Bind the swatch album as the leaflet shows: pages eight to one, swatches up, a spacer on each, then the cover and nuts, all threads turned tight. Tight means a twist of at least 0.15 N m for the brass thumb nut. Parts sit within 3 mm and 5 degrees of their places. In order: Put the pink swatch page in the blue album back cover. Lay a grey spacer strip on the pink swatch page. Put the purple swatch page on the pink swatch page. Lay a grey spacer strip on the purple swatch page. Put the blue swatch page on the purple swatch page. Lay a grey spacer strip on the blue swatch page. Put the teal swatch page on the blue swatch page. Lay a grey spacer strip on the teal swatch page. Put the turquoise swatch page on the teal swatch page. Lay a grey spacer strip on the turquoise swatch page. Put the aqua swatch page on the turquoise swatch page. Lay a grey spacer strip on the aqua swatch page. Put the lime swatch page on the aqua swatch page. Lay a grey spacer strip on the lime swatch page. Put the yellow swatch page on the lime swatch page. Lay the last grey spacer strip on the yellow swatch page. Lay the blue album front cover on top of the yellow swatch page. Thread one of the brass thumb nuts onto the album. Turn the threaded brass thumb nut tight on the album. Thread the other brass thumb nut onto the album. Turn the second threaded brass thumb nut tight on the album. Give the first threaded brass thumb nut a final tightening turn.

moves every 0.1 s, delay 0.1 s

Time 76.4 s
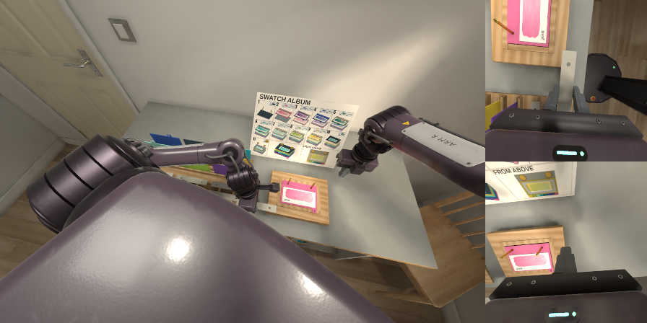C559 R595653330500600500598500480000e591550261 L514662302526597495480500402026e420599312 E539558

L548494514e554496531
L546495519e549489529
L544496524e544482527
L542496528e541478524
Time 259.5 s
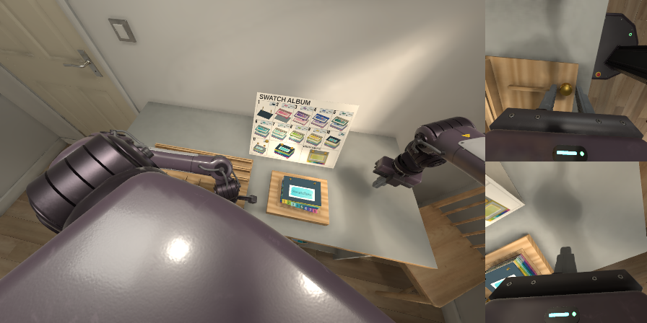C559 R622652318500600500585500448000e601551252 L486685304500600500480500402037e414592313 E539558

hold
L500501498
hold
hold
hold
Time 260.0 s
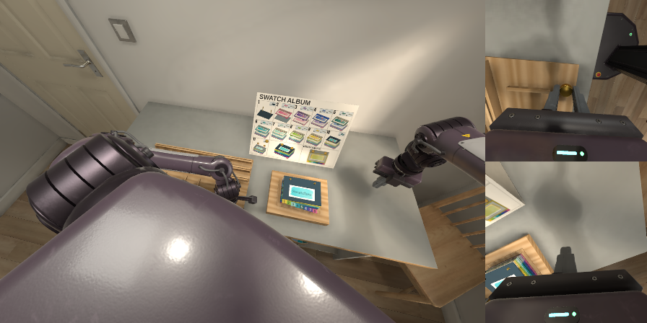C559 R622652318500600500585500448000e601551252 L486686304500600500480500402025e414593313 E539558

hold
L500487499
L503475500500498499500
L515469507500490500500e516503512
L528470512500483500500e534508521
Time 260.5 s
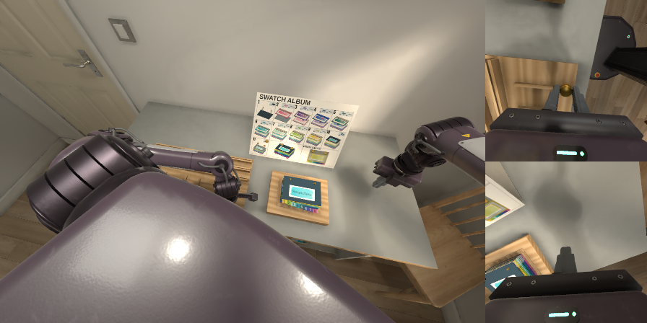C559 R622652318500600500585500448000e601551252 L487679305501600499483500401025e414592314 E539558

L534475514500481501500e541501530
L533480514500481501500e542488535
R500499498 L532481514500480500500e541478536
L535479515500477500500e544474534
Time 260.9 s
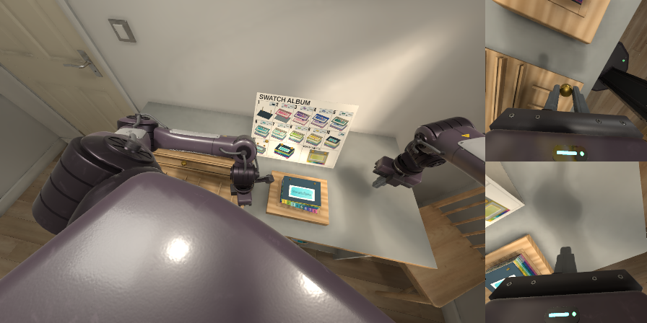C559 R622652318500600500585500448000e601551252 L503668312500600500516500401025e432588330 E539558

L539476518500475500500e548473529
L544477520500473500500e549474523
L547481521500472500500e549477516
L550485521500472500500e550477511
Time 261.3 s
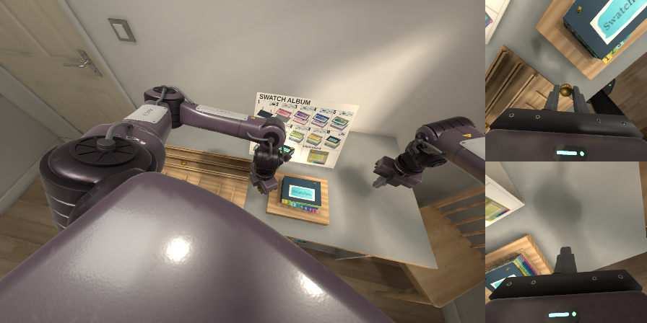C559 R622651318500600500585500448000e601551252 L519659319500600500549500413025e448579339 E539558

L550490521500472500500e550476507
L548493521500473500500e548475503
L544496520501477499500e546479498
L535499516501485499500e536487495
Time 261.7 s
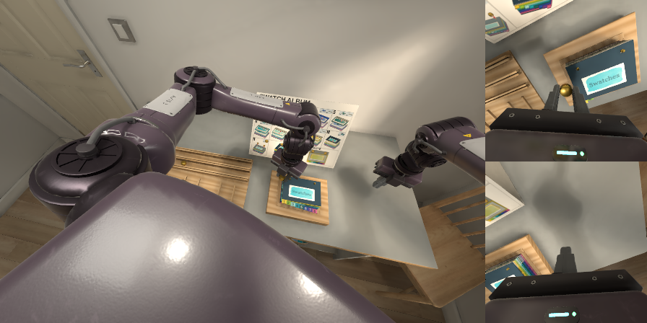C559 R622652318500600500585500448000e601550251 L542656330500600500582500443025e473566342 E539558

L524502510
L512502505500499499500
hold
hold
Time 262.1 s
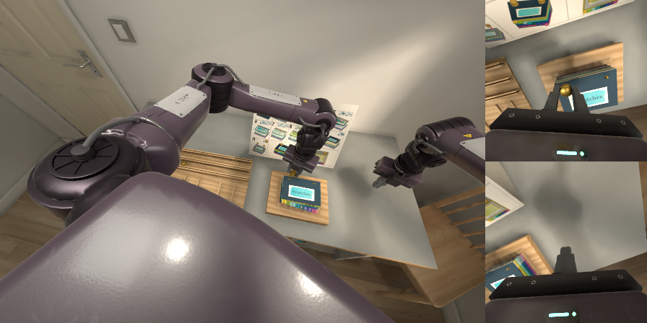C559 R622652318500600500585500448000e601550251 L549657334500600500585500447025e479566340 E539558

L499499499
L499500499
L498504496
L496508494501499500500
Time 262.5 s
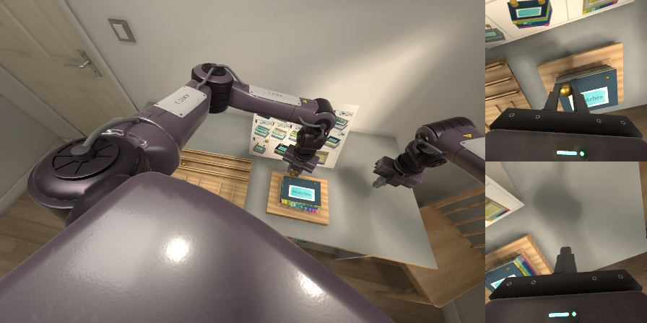C559 R622652318500600500585500448000e601550251 L549658333500600500585499447025e479566340 E539558

L495510493
L495510494
L497508497
L499506499
